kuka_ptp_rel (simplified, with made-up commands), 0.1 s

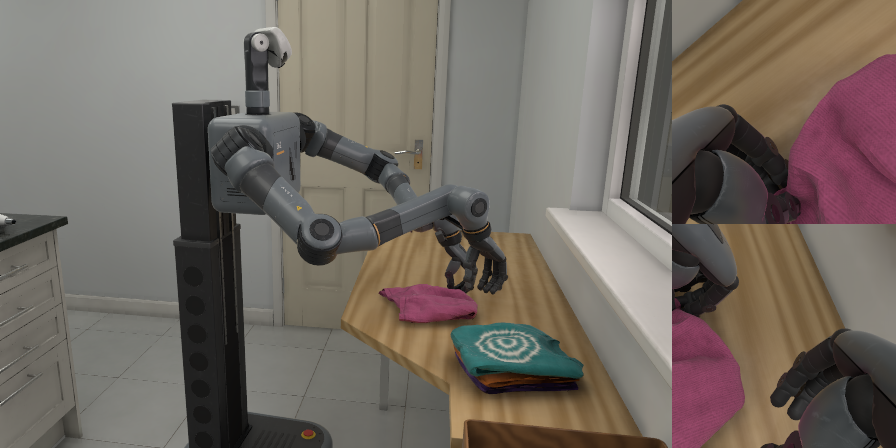R joints 45 27 -33 82 49 -81 -4, 647 -106 110, -16 -16 -97, 70 68 -23, 30, tips 17 23 123, 26 70 125, 6 70 125, -15 71 121. L joints 58 38 -77 91 48 -70 78, 588 52 26, -30 -4 -95, -95 -11 31, 0, tips 18 -43 121, 25 -59 125, 6 -59 125, -13 -52 121. Torso joints 679. Base. Camera 626 -1460 614, -23 94 -26, 97 24 0

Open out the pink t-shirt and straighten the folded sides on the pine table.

R: PTP_REL {A1 0.23, A2 -0.45, A3 -0.40, A4 -0.51, A5 -0.42, A6 -0.01, A7 0.58}
R: GRIP(30.2)
L: PTP_REL {A1 -0.18, A2 0.74, A3 -0.28, A4 0.69, A5 -1.29, A6 1.08, A7 -0.75}
L: SET_index({index_x 0.0, index_y 1.1, index_z -0.6})
L: SET_middle({middle_x 0.0, middle_y 1.4, middle_z 0.3})
